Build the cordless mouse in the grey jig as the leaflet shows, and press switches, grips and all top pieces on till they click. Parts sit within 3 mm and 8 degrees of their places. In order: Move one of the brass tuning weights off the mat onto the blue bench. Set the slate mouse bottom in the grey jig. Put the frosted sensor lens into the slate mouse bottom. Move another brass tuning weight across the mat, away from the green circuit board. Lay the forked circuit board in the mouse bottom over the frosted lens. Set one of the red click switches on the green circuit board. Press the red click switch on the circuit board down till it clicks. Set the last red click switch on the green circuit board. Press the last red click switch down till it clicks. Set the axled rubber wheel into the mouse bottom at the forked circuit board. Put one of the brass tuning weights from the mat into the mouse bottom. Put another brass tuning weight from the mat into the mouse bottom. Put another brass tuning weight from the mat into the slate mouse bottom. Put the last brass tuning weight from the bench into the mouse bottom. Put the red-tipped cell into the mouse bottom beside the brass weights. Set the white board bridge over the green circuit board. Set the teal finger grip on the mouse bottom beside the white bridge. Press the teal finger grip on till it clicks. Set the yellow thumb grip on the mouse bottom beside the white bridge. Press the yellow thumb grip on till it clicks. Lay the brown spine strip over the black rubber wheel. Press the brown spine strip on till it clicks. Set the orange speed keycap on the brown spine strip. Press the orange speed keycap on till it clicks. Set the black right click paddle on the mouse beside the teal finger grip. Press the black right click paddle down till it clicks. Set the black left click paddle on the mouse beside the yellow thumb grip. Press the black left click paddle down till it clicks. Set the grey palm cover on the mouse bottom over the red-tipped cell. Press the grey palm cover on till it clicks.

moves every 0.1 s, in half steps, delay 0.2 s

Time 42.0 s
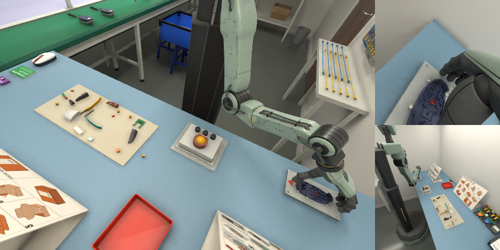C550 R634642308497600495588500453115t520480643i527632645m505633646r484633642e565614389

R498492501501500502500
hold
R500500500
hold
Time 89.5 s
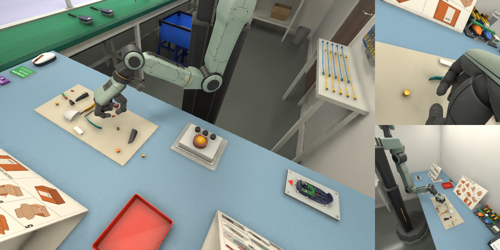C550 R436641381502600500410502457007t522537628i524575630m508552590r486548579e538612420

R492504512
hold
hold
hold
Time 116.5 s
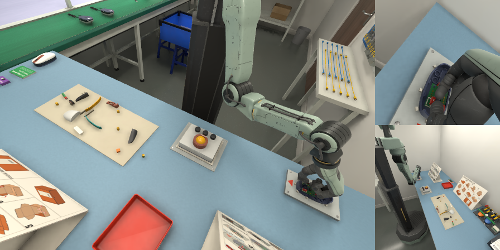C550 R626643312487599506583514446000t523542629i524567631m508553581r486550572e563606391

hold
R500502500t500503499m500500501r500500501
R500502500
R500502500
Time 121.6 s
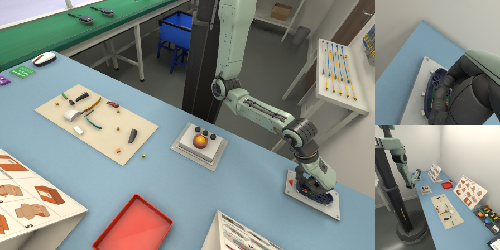C550 R628643314510599494580488441000t522548628i525562631m508554578r486551569e554610404

R500498500
hold
hold
R487480501500502500500t501502499i501498498r500500501
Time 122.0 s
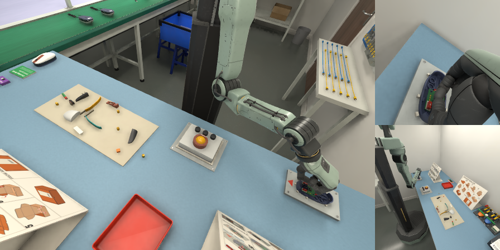C550 R627641313511599494581488443000t522548628i525562631m508554578r486551569e554610403

R468462500500506500500t501498500i500503499m500498504r500499504
R434456502500512500500t500492500i499510500m500499505r500498508
R403456505503518501500t500491501i498511501m500500507r500498508
R389464507503520501500t500494501m500501508r500499506
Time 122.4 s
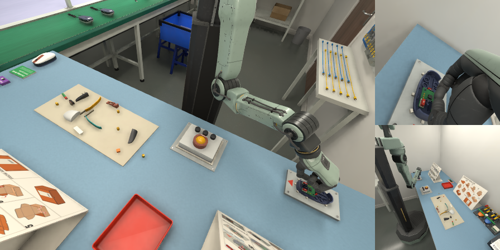C550 R622635313511599494579488440000t523547628i525564630m508552580r486550572e554610403

R387474507501522502500i499503500m500500506
R386480510501522502500m499500503
R384482511501522504500
R385486513501522504500
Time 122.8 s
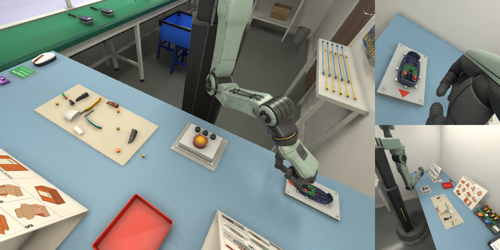C550 R598628314510599492569488429005t522539629i524574631m508553589r486548579e548612411

R384488515503520503500
R384490515503520503500
R384492517501520502500
R384494522501520502500
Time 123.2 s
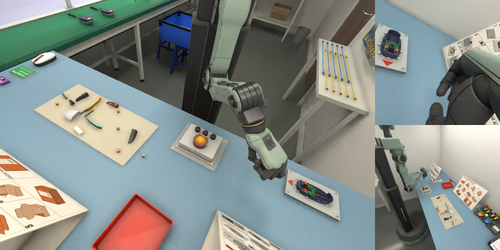C550 R572624317508599492557489418005t523539629i524574630m507553589r486548579e545612418

R384494522501522504500
R385496523501522504500
R383496526503520503500
R384496528503520503500
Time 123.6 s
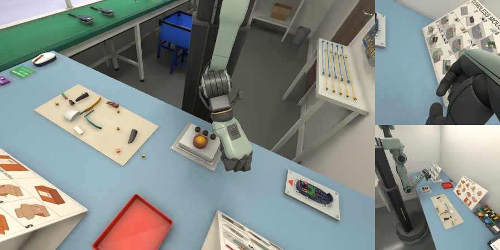C550 R547623322506599491543489410005t523539629i524574630m507553589r486548579e545612423

R384498528501520504500
R385498530501520502500
R386498533503520501500
R387500535503520503500
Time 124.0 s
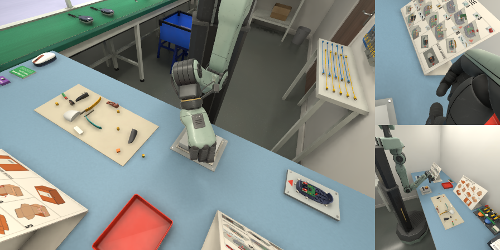C550 R521622328505599490529489405005t523539629i524574630m507553589r486548579e545612423

R387500535503520503500
R387500540503520501500
R387502542501520502500
R390502543501520504500
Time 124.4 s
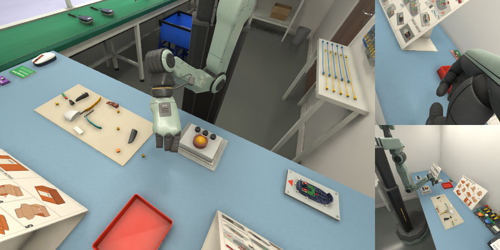C550 R497621336504600491515490402005t523539629i524574630m507553589r486548579e541612419

R391502545503520503500
R391504546503520501500
R390504547503520501500
R391504551503520501500
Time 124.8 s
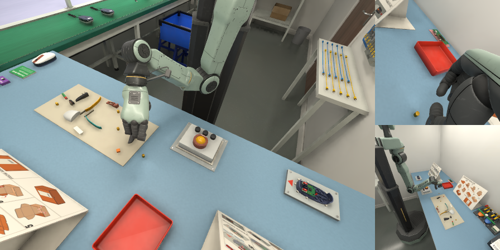C550 R472622345502600491500491400005t523539629i524574630m507553589r486548579e533611415

R394504552501520502500
R394506554501520502500
R395508556503520503500
R396508558503520503500
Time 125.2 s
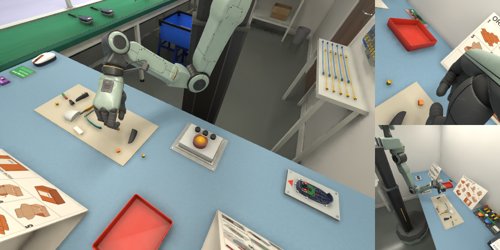C550 R449623356501600491485491402005t523539629i524574630m507553589r486548579e522609414

R397508560501520502500
R398510563501520502500
R401512564501522502500
R401512564501522502500
